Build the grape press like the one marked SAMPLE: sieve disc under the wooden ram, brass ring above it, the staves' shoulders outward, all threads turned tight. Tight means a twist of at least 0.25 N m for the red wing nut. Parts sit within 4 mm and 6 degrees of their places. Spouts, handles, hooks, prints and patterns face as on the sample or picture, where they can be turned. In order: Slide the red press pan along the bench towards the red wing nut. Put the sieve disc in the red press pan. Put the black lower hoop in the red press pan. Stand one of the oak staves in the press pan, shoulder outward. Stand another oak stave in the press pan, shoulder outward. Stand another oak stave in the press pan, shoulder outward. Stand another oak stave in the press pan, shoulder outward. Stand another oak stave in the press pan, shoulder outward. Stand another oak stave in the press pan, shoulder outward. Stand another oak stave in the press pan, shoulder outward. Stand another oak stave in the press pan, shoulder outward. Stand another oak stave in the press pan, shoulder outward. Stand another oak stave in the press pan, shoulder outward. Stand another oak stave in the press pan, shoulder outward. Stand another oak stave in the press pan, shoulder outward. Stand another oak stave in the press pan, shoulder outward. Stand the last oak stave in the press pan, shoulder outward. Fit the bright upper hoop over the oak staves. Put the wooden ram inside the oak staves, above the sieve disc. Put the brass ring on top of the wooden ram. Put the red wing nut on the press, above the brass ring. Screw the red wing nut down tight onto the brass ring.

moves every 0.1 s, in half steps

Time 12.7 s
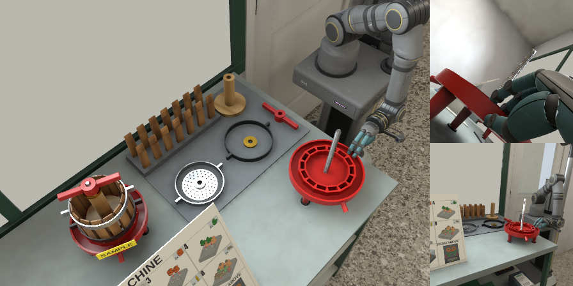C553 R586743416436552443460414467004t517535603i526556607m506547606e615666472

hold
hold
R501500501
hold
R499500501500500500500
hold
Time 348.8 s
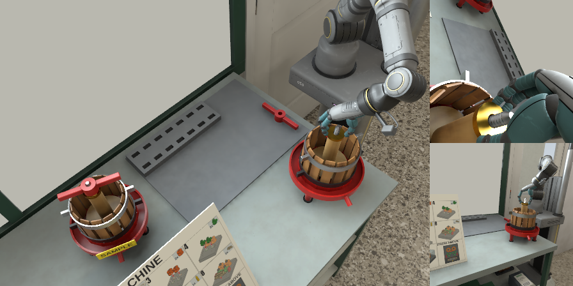C553 R563702404501600505404500529037t512513604i520562605m505562605e590639474

hold
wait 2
Rt500513498i499494499m500494498
Rt500504500i500498500m500498500
Rt500499500i500501500m500501500
Rt500499500i500501500m500501500
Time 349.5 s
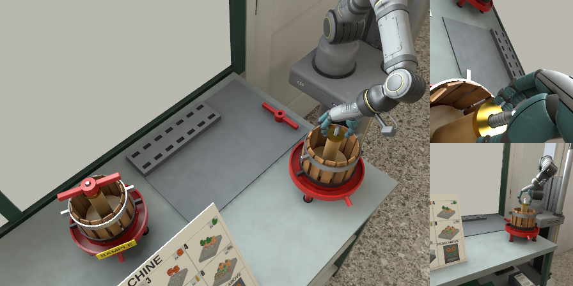C553 R563703404501600505404500529039t512511605i520563605m505563605e590639473

Rt500499500i500502500m500502500
Rt500498500i500502500m500502500
Rt500495500i500506500m500506500
Rt500496500
Rt500499500
hold
R497496503m501501500
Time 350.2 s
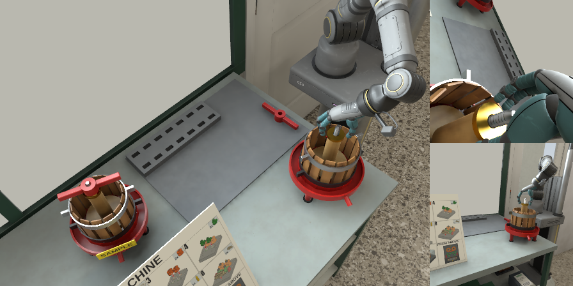C553 R563702404501600505404500529050t512507605i520570605m505570605e590639473

R497468503
R494440508500504500500
R486432529500520500500
R474446557500540500500
R464470581500558500500
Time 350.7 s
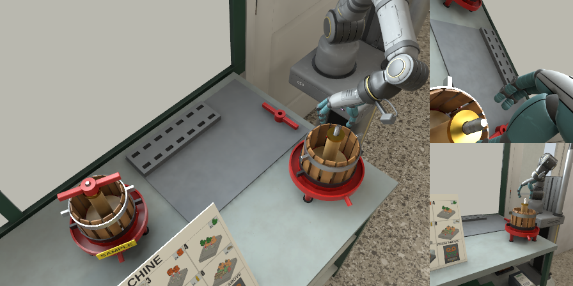C553 R562693408502600505407500538050t512508605i520570605m506570605e589638476

R461488589499564501500
R470498567500548500500
R485500536
hold
hold
